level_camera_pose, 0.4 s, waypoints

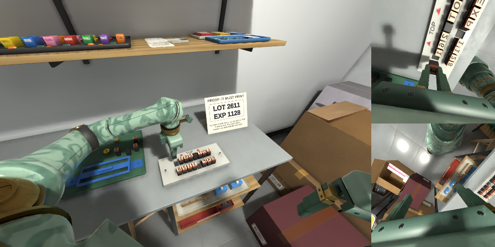R 287 287 51, 0 100 -1, -90 0 43, 110. L -54 431 329, 0 100 0, 42 0 -91, 17. Base. Head 26 40. Camera 1344, 0 64 76, 100 0 0
R572572263500600499410500543110 L487608332500600500542500409017 B500500500 E500500

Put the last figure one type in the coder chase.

R572572263500600500410500543110 L489610331500600500534500406000 E499500
